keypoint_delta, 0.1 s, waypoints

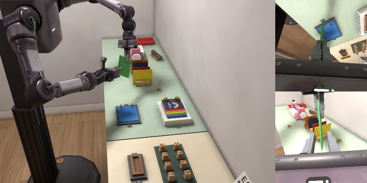R -121 676 1399, 46 18 87, 89 -15 -44, 28. L -75 664 1495, -8 89 -45, 89 -15 -44, 2. Base. Camera 913, -1 51 86, 100 2 0

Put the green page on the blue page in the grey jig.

R499499500525497488476505512 L500499499495502502503501498 B499500500
